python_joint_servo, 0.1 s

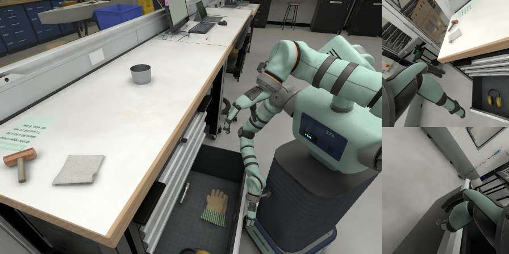R joints 28 27 -61 98 14 -51 41, 373 -16 299, 7 -1 -100, 67 74 4, 26, tips 8 22 103, 17 61 105, 3 61 105. L joints 152 42 -90 83 132 -102 105, 528 -28 948, 0 0 -100, -100 0 0, 81, tips 13 10 103, 18 -89 104, 3 -90 105. Torso joints 122. Camera 862 332 1302, -35 -71 -62, -90 44 0
right.servo_j([0.487, 0.476, -1.072, 1.704, 0.237, -0.889, 0.723])
right.gripper.move(0.026)
right.move_thumb(0.008, 0.022, 0.103)
right.move_index(0.017, 0.061, 0.105)
right.move_middle(0.003, 0.061, 0.105)
left.servo_j([2.649, 0.728, -1.577, 1.455, 2.309, -1.775, 1.824])
left.gripper.move(0.081)
left.move_thumb(0.013, 0.010, 0.103)
left.move_index(0.018, -0.089, 0.104)
left.move_middle(0.003, -0.090, 0.105)
torso.move(0.122)

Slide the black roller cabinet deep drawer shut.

right.servo_j([0.506, 0.511, -1.058, 1.699, 0.263, -0.862, 0.710])
right.move_thumb(0.008, 0.022, 0.104)
right.move_middle(0.004, 0.062, 0.105)
